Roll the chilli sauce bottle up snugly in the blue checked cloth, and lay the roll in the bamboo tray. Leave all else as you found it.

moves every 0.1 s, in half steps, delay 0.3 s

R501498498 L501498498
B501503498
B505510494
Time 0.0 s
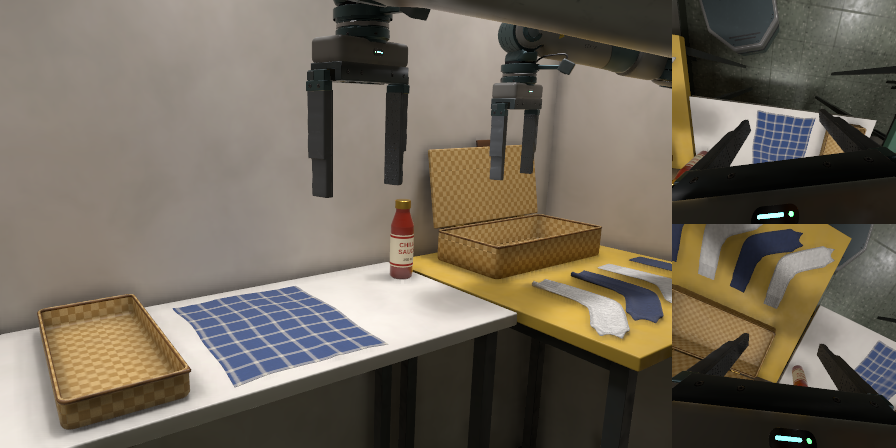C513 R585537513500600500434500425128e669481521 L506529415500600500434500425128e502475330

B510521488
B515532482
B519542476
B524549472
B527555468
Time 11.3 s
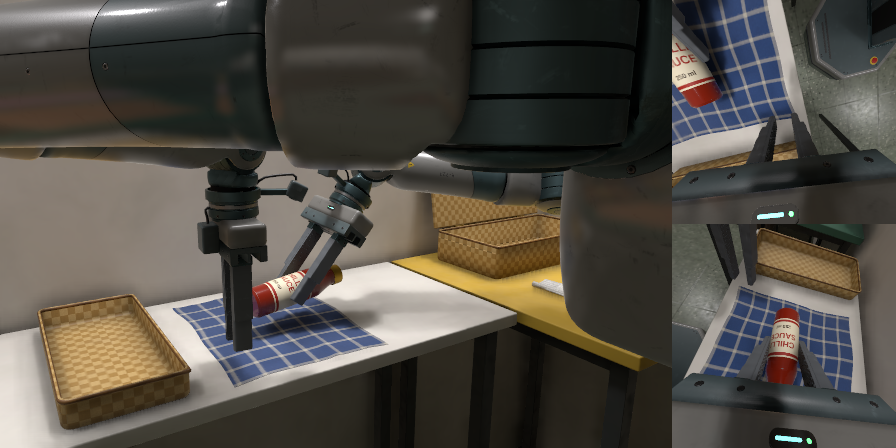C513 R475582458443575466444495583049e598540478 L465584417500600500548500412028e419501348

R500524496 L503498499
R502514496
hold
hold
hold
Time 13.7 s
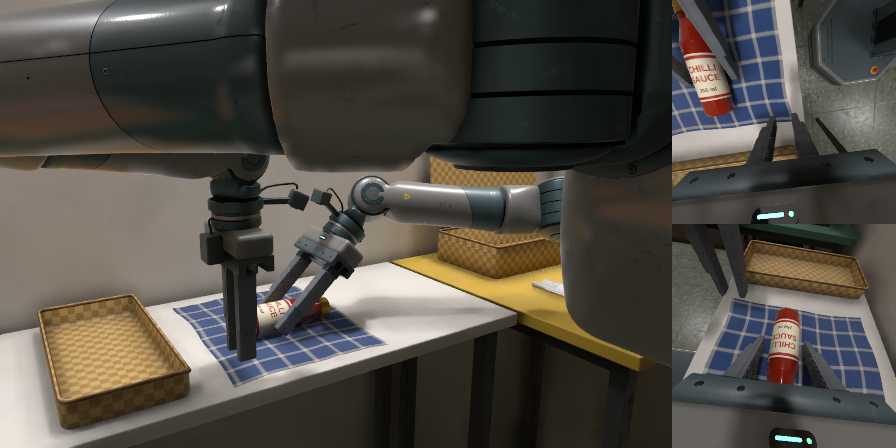C513 R471590453439570463448500585071e598546475 L466585417500600500552500414028e419501348

R518476508502500496500 L502514496
R533454514504500493500 L500528496
R545438518507500488500 L498536495502502501500
R560438512511500483500 L498538495
R572452501514500478500 L500532496
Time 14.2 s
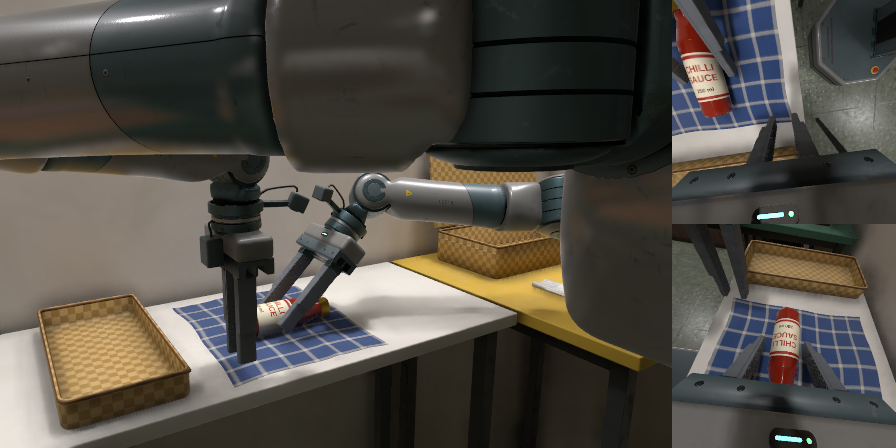C513 R472588454439571463448500585071e598545476 L466587417500600500552500414028e419502348

R587478484518500471500 L501522498
R597500469519502465486 L503514499500500500500
R604518459520502463500
R609532455521500461462
R612544454521500461500
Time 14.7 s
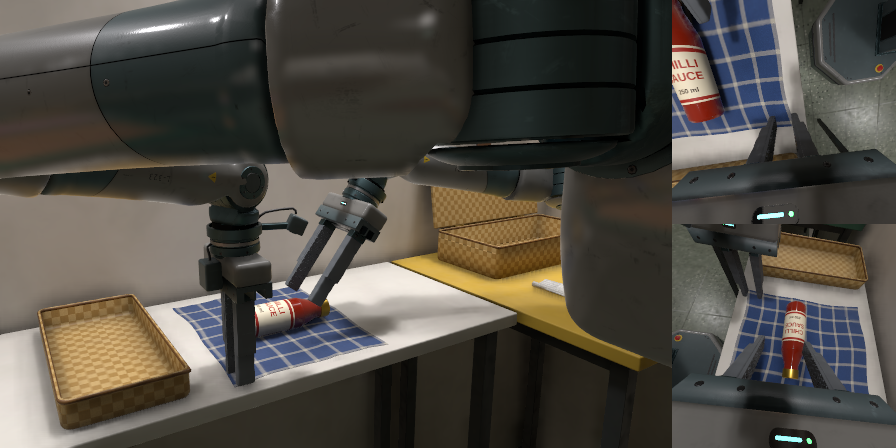C513 R488579454452583472449499586069e604532483 L466594416500600500551500414028e419506348

R603552458519500465497
R576554469514500474500
R545552481
R520540493
R509528496
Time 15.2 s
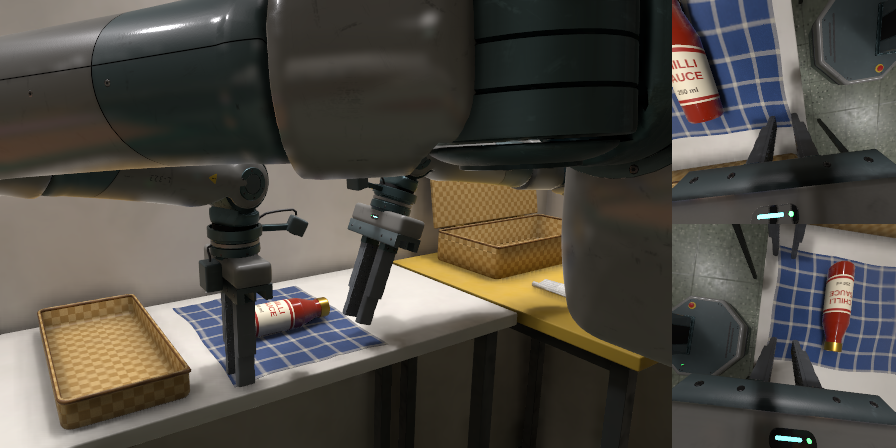C513 R509588445475596486449499586028e606528485 L466594416500600500551500414028e419506348

R503514499
hold
hold
L501504498
R502506501500500500496 L501504498500500500496
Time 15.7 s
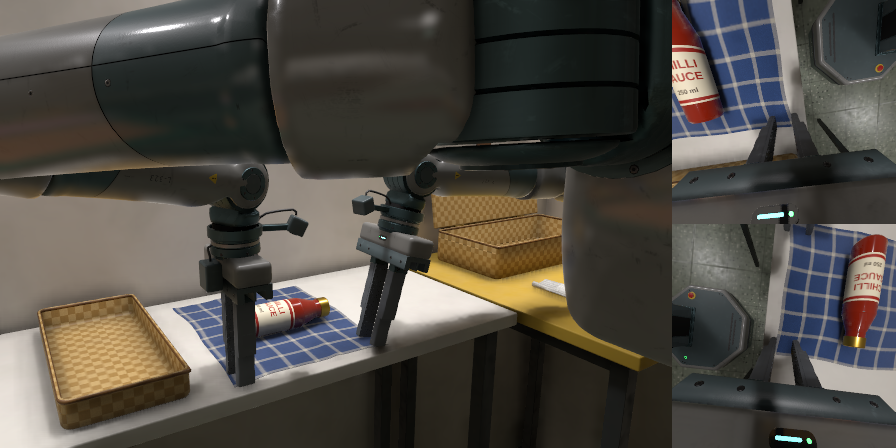C513 R511593444477596487449500586028e606531484 L466594416500600500551500414028e419506348

L500504500
R501506503500500500490 L499504502500500500490
R497506505 L497504505500500500490
R496506507501500498491 L496504507500500500494
R494506511 L494504511
R496506511500500500495 L494504511500500500495
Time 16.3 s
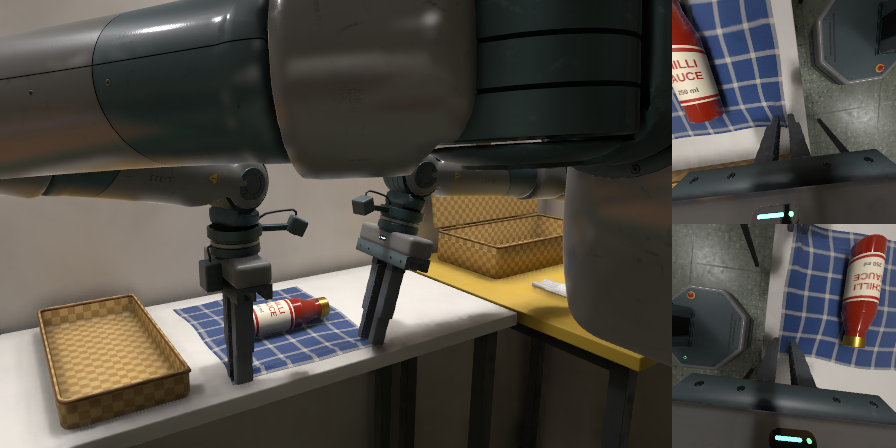C513 R511593444477596487449500586018e606531484 L466594416500600500551500414014e419506348

R496506511 L494504511
R496506511 L494504511
hold
R497506505
hold
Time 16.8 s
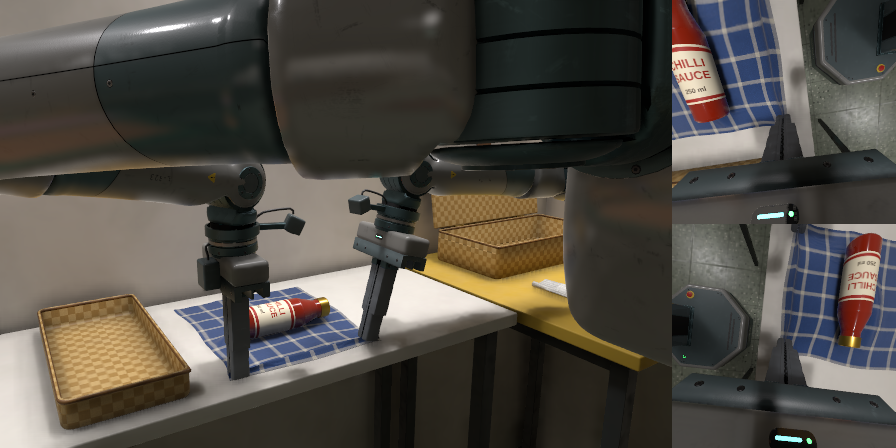C513 R510593446478597487449500586002e605531484 L465594418500600500551500414002e419506349

hold
hold
R497490505 L497490505
R493474512 L493472512
R487446525 L486444526
R481424535 L480420537
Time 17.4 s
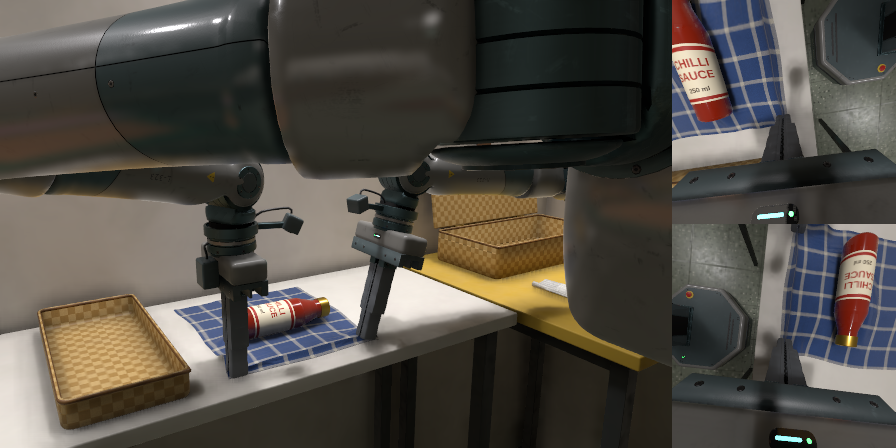C513 R510593447477597487449500586002e605530484 L464594419500600500551500414002e419506349

R475410546e487468507 L473408549e505450528
R467412555e475442509 L466408559e510450535
R461430567 L458426573499500502500e513462546
R455450578 L453448581e519476554
R455480578 L452480583e522494560
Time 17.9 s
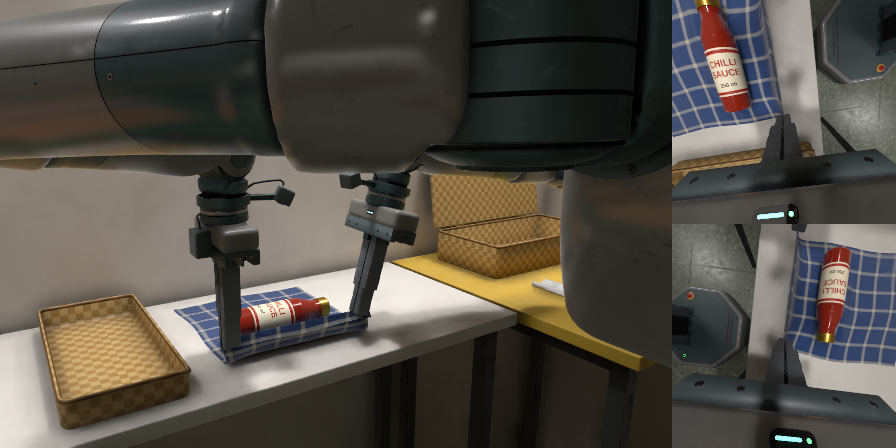C513 R506583453477597487449500586002e603524485 L460583425500600500551500414002e419501351

R458502573 L455504578e520508554
R467522560 L463526564e520516550
R474530547 L472536551
R483532532 L481538535
R490528522 L488532523
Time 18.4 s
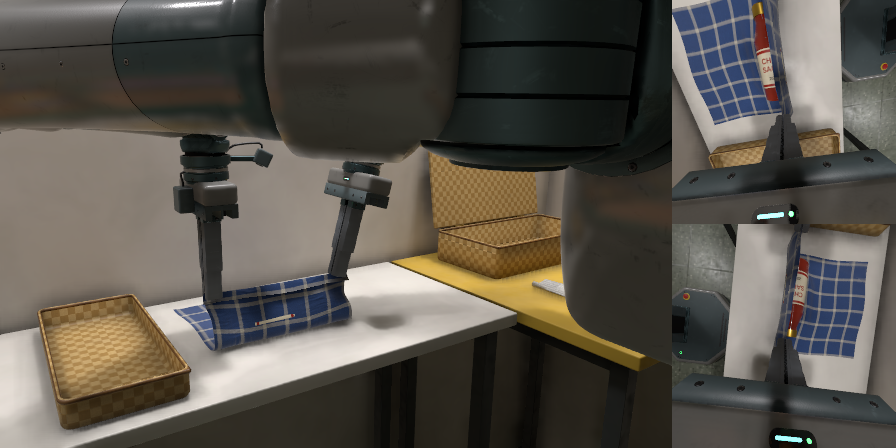C513 R497574468478597486449500586002e597516485 L451574441500600499551499414002e423496361

R495520513 L493522512
R499512506502500501522 L497512505502500501522
L499504502
R500500500
hold
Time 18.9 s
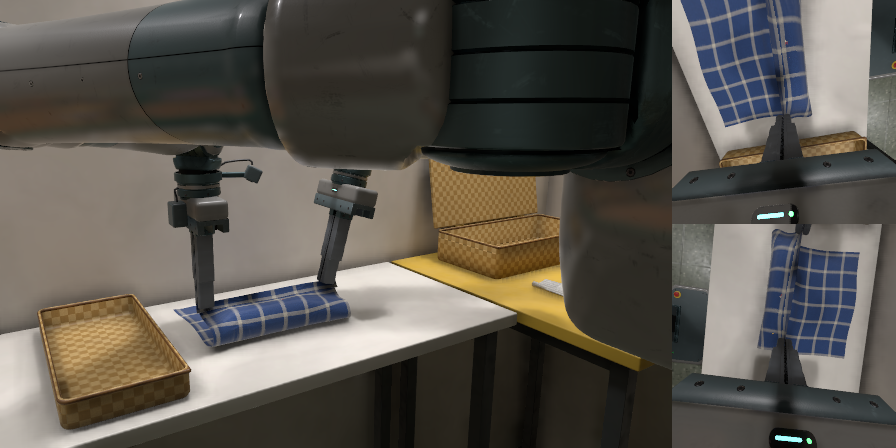C513 R493580475478597486449500586002e593519484 L446581449500600500551500414002e425499367

R502496501 L503496499
R505486503 L498486499
R509470505500500500510 L495472497500500500506
R520450509 L497452496502500501500
R537434511500500500529 L509442496505500503509
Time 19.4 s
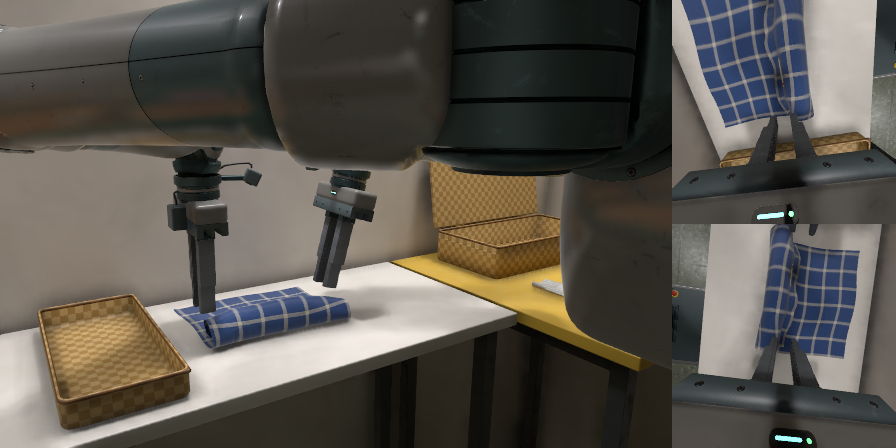C513 R493581476477597487449500586024e593519484 L446582449500600500551500414024e425500367

R566434513 L542452498512500507500
R591442509500500500520 L577472501517500511512
R613452507 L606490503522500514500
R621458505498500499520 L619500504524500515500
R623460504 L622506498525500513500
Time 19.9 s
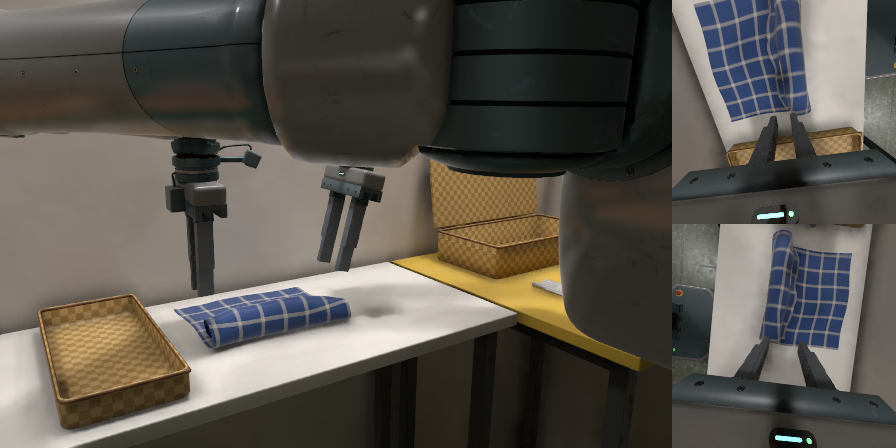C513 R498571478477597487449499586053e598514486 L447574449499600503551503414024e425496365

R617462503498500499507 L617510491523500512500
R595468502 L598518471517500507500
R570478502 L577524455511500504503e507514513
R539486499 L552524451e500514500
L533520456
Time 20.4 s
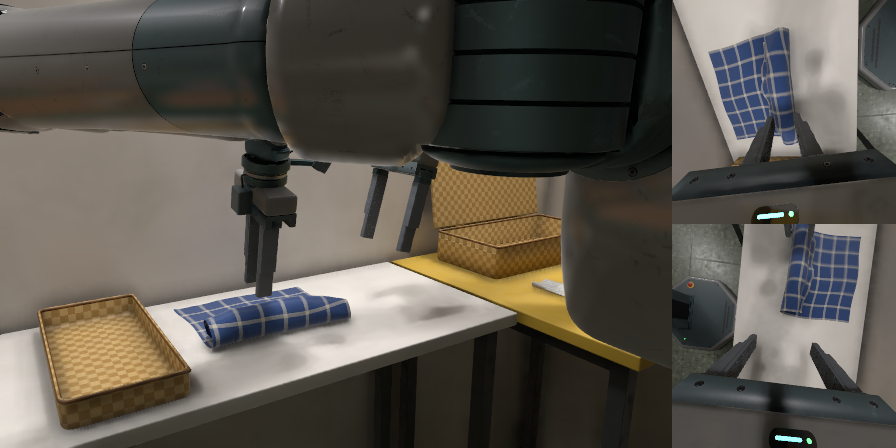C513 R524562479477596487449499586100e625510490 L472574448487597521549524417036e427497370

L518512471
R501500498
hold
hold
L501498498
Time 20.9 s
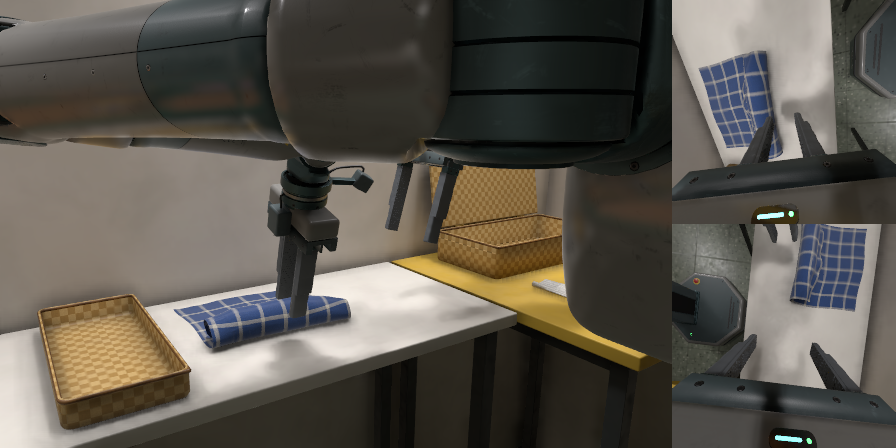C513 R531560480477597487449500586100e630509490 L481578441486596524549528418039e427499370

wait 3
L504520493
L505542491
L502558496
L495554509
L485526524
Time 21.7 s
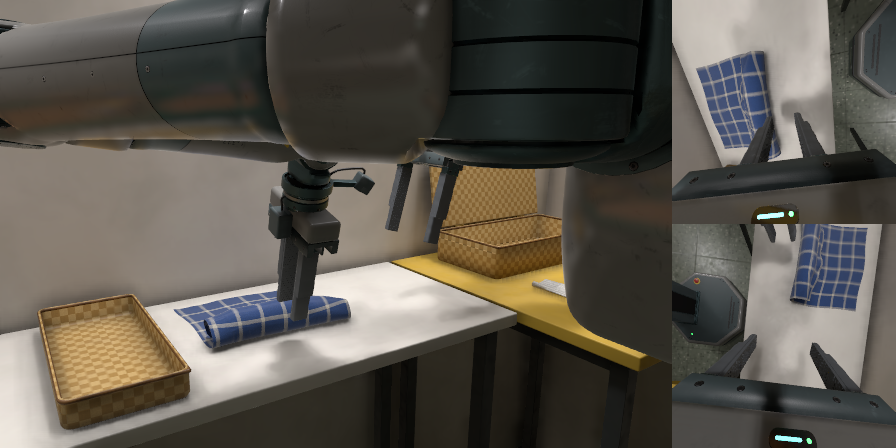C513 R531560480478597487449500586100e629509490 L481579440486596524549528418039e427499370

L479500534
L475480541
L475478541
L473480545
L472486546
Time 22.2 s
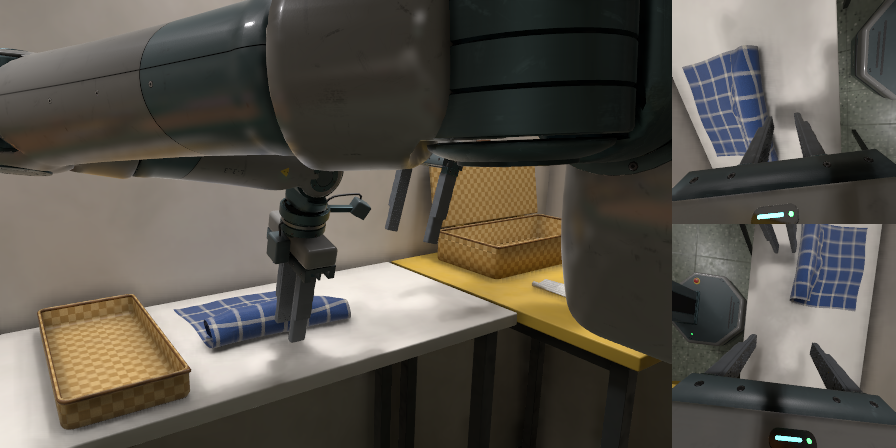C513 R531560480478597487449500586100e629509490 L479588443486596524549528417039e428505371

L471488548e513490523
L471490548e513490523
L471492548
L470494550
L470502550
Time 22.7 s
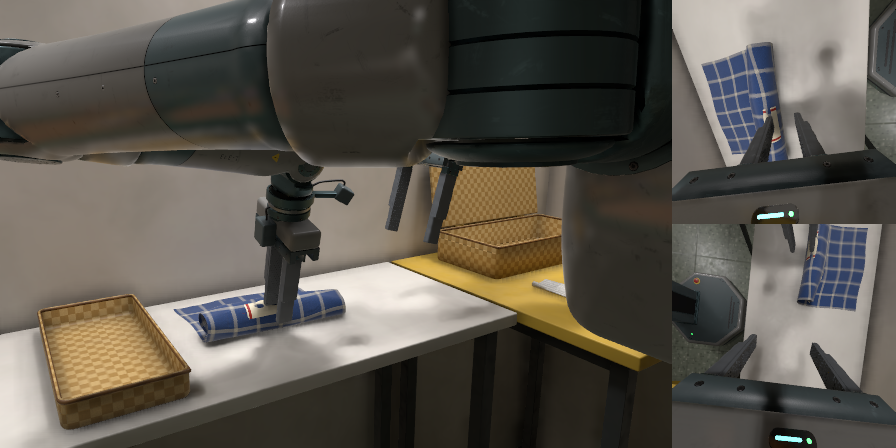C513 R531560480478597487449500586100e629509490 L473584454486596524549527417039e429502374

L471508548
L473500545
L475490541
L474480543
L472478546
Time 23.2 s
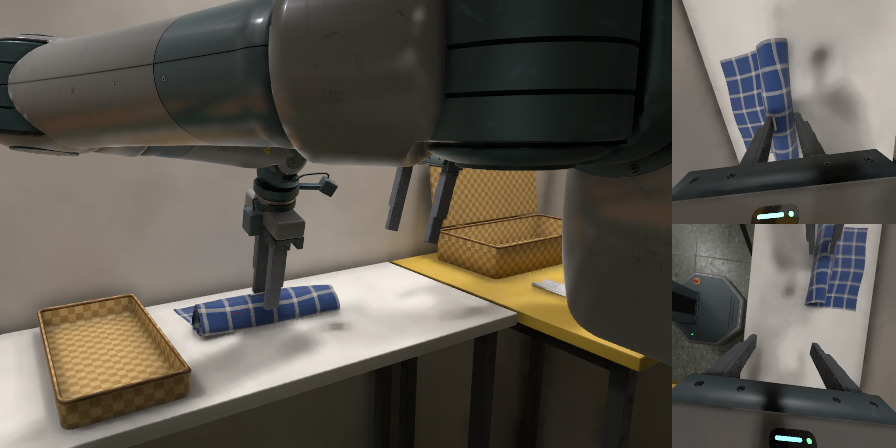C513 R531560480478597487449500586100e629509490 L467583464486596524549528418039e432502378

L471484545
L472490546
L471490548
L470490550
L470496550
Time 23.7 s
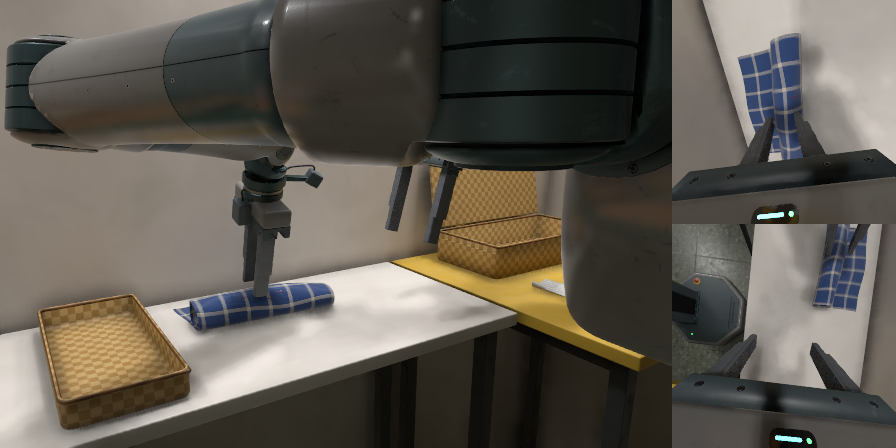C513 R531560480478597487449500586100e629509490 L461581474486596524549527417039e435501383

L471504548
L470504550
L471494548501500503503
L487478520
L510466478499500502516
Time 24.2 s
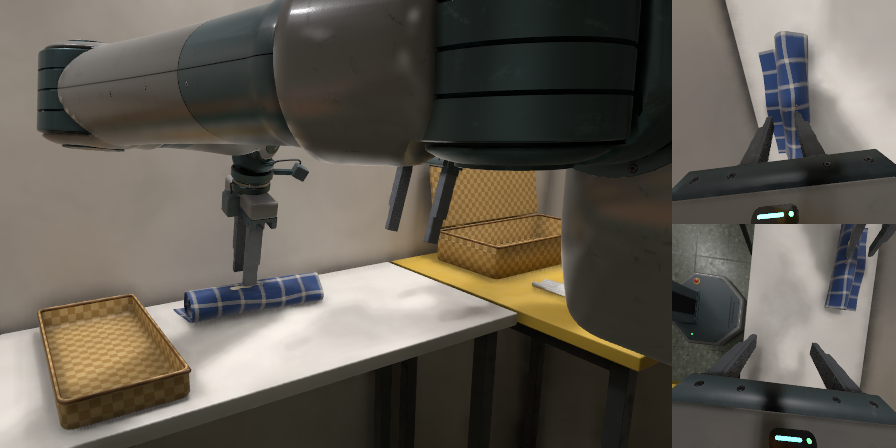C513 R531560480478597487449500586100e629509490 L455580484486596524549527417039e438501387

L537470432
L558488399502500501514e456482444
L565510385
L566524388
L560544398
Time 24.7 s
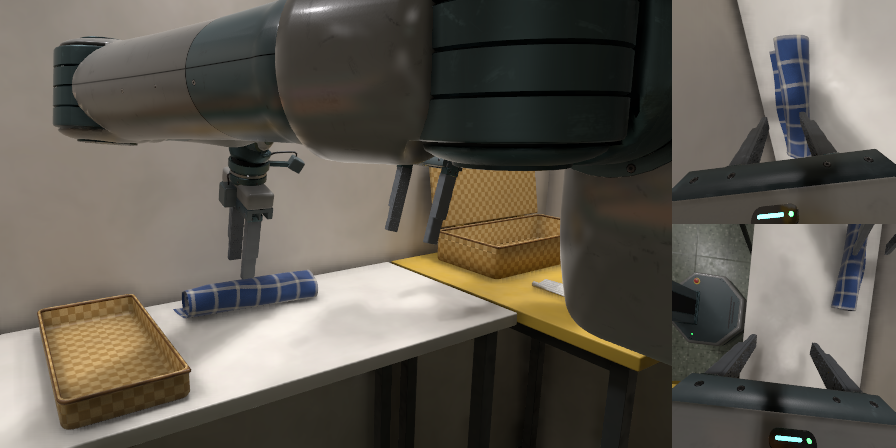C513 R531560480478597486449500586100e629509490 L454576486486596523549527417057e439499388

L552562414
L533560445
L511546481499500497503
L491518513
L478496536
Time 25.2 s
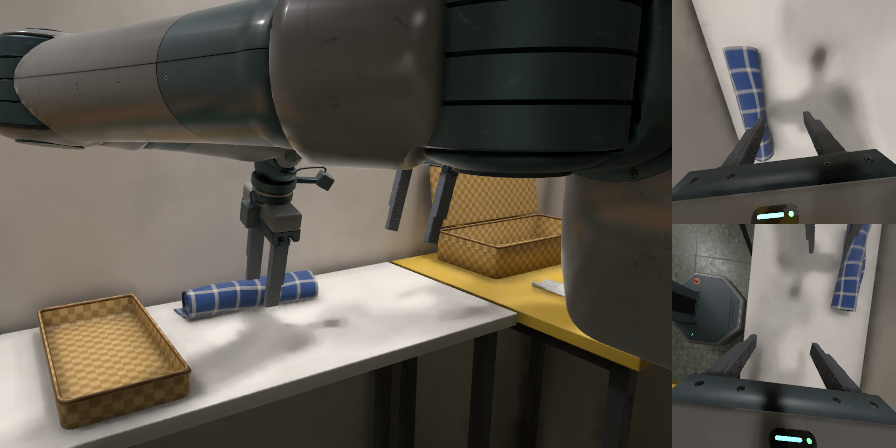C513 R531560480478597487449500586100e629510490 L467582464485596524549529418071e431501378

L476484544
L475484546
L472486546
L470488547
L470488550
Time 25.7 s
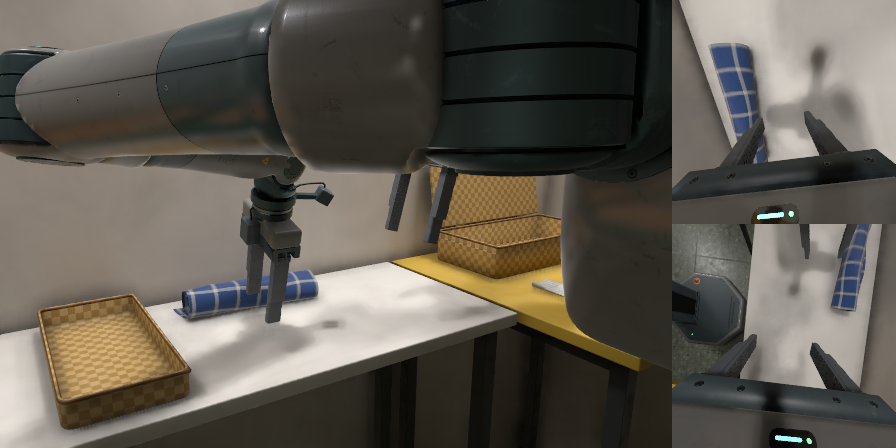C513 R531560480478597487449500586100e629510490 L466587466486596524549528418074e432504378

L470492550
L470496550
L469500549
L471504545
L471512544
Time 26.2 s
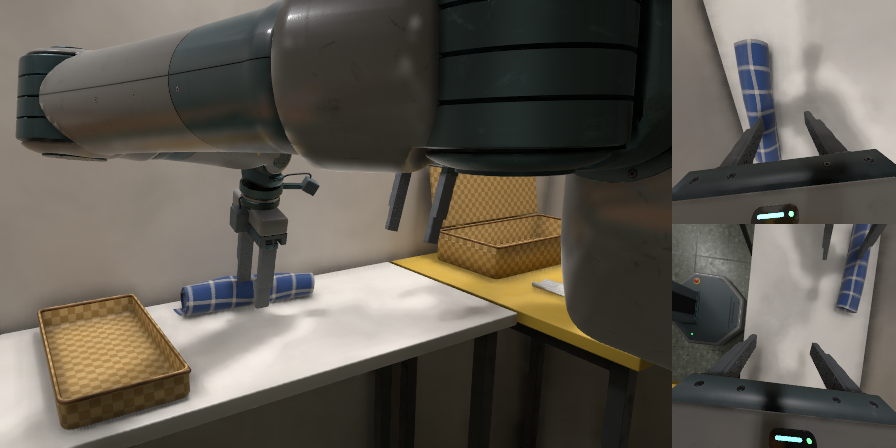C513 R531560480478597487449500586100e629510490 L460585476486596524549527417075e435503383

L476522539
L479532534
L485534524
L491530513
L495520504
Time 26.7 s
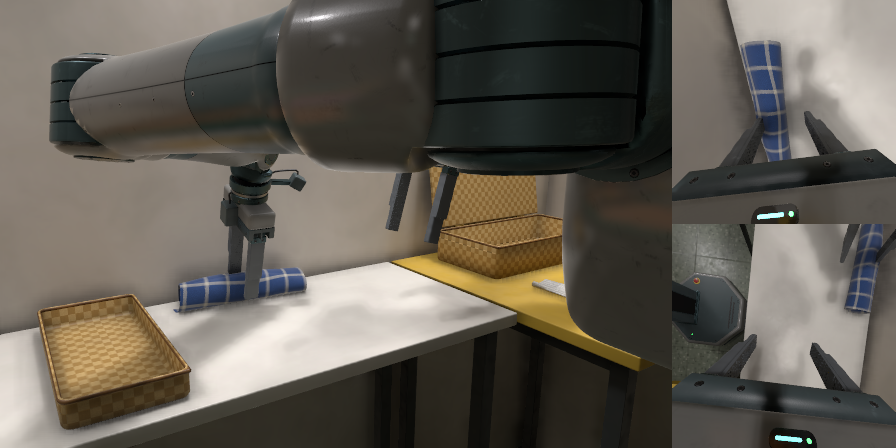C513 R531560480478597487449500586100e629509490 L454585487486596525549529418075e440505389

hold
hold
hold
hold
hold
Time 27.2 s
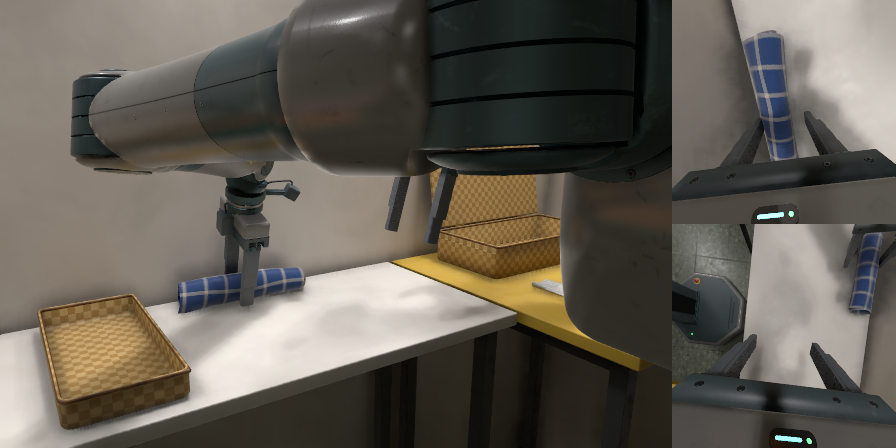C513 R531560480478597487449500586100e629510490 L451590491486596524549528418075e443508392

L501504498498500499465
L500506500
L501506498
hold
hold
hold
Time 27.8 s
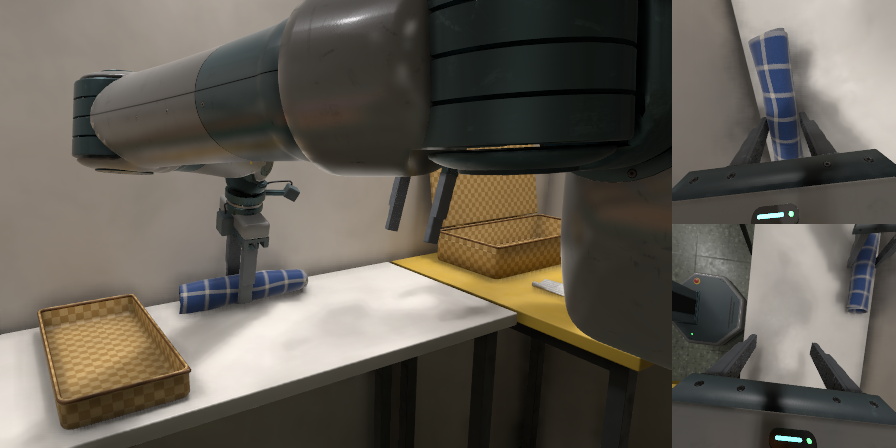C513 R531560480478597487449500586100e629509490 L451590491486596524549527417051e443508393

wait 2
L503492495499504502500e504494505
L503478490497508501500e497482496
L503454481497518501500
L502432471496526500500
L495422454495534502500
L489426441492540502500
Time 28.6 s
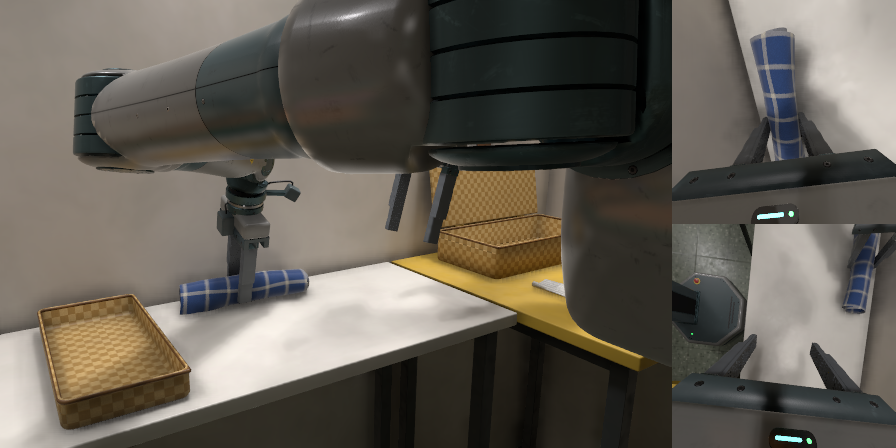C513 R531560480478597487449500586100e629509490 L452590490486596523548527416051e443507392

L480434432492544502500
L478440431490546501500
L477446430490546501500
L477452433490546501500
L476460436492546502500
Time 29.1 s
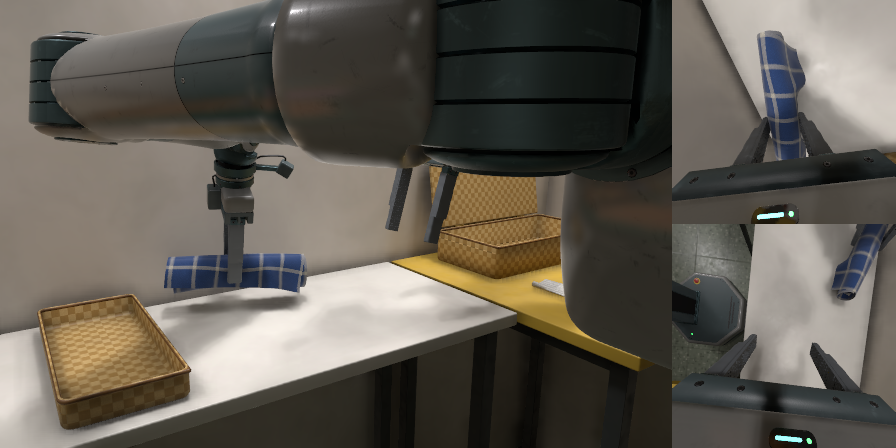C513 R531560480478597487449500586100e630509490 L450577481490597522526524406051e436499384

L475470438492546502500
L473480442492546502500
L471488445490546501500
L472492448490546501500
L472496451489548503500
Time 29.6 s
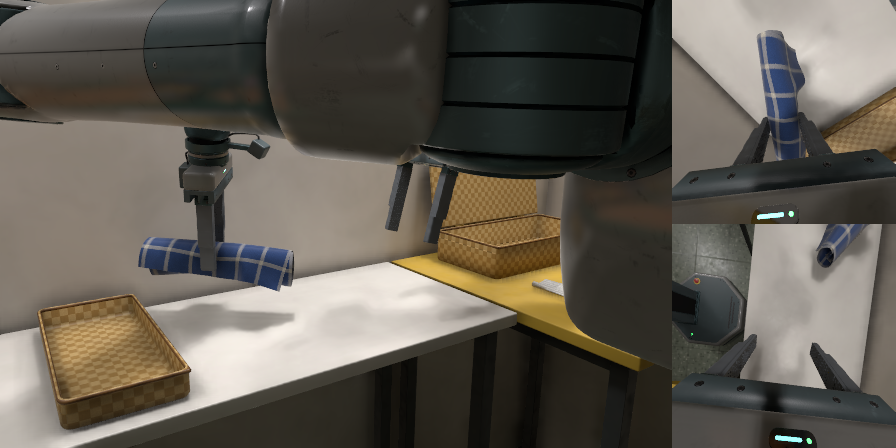C513 R531560480478597487449500586100e629509490 L444568467496598518490517402051e427493371

L471496450491548504500
L472496451492546502500
L472496448490546501500
L471498450490546501500e492496482
L471498450489546503500
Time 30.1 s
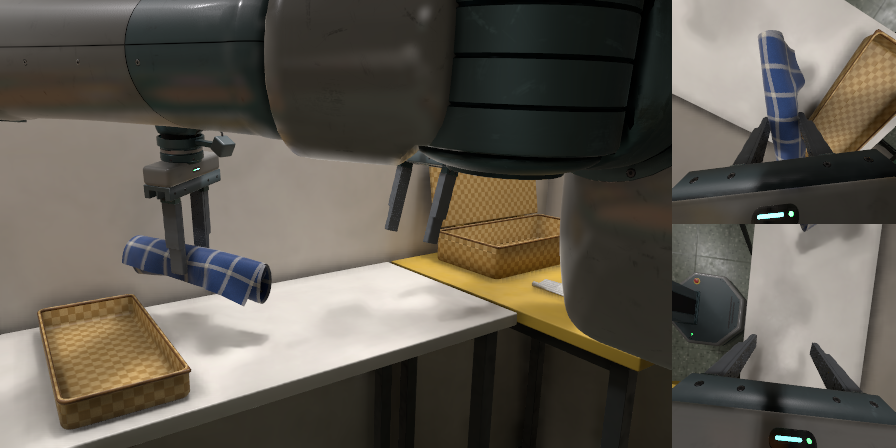C513 R530560480478597487449500586100e629509490 L438567457499599512460511409051e425493365

L471498450491546504500
L472498451492546502500
L472498451492544502500
L476496460492536502500
L483496468493528501500
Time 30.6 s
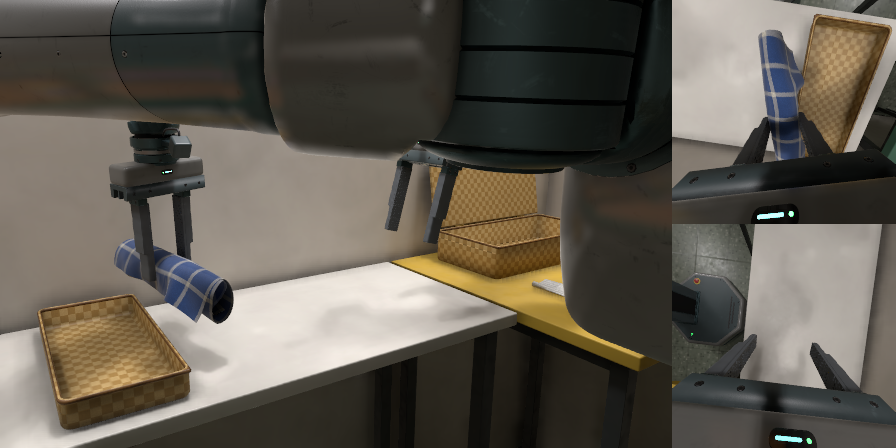C513 R530560480478597487449500586100e629509490 L431568446500600505429503429051e422492357

hold
L496494491497508501500
hold
hold
hold
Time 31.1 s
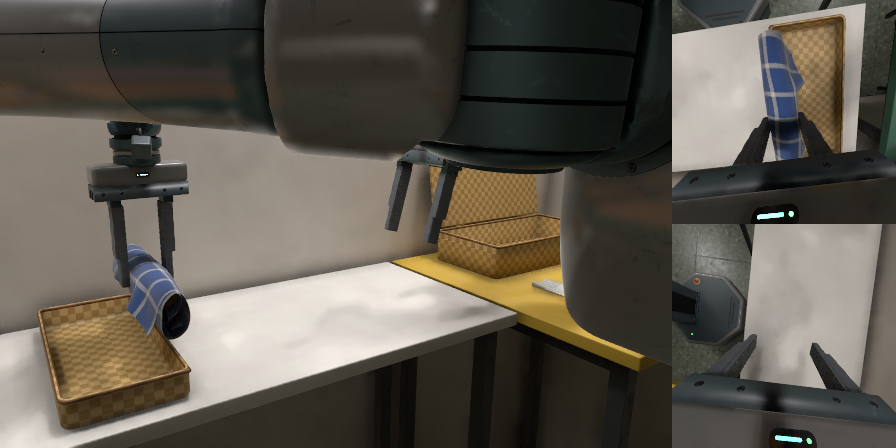C513 R530560480478597487449500586100e630509490 L427568439500600500416500446051e420492354

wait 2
L500506496
L495518493
L484540487
L474554481
L465562476
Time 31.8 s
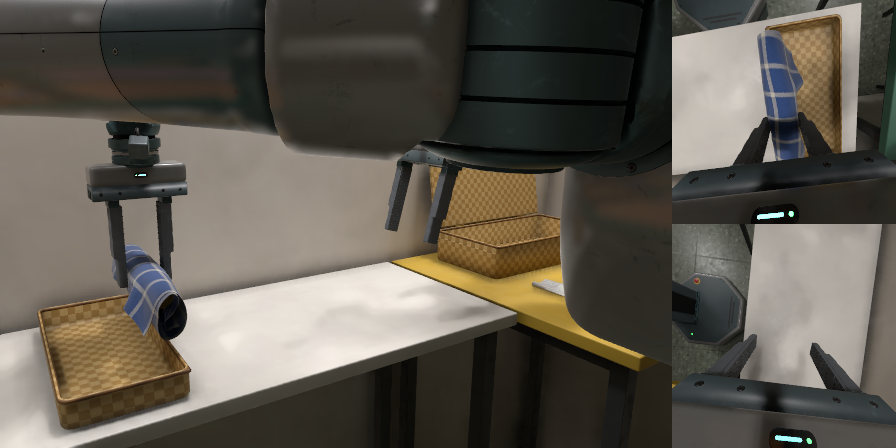C513 R530560480478597487449500586100e629509490 L427568439500600500415500447051e420492354

L461560472502500501500
L456552469
L456544469
L457536470
L460530473
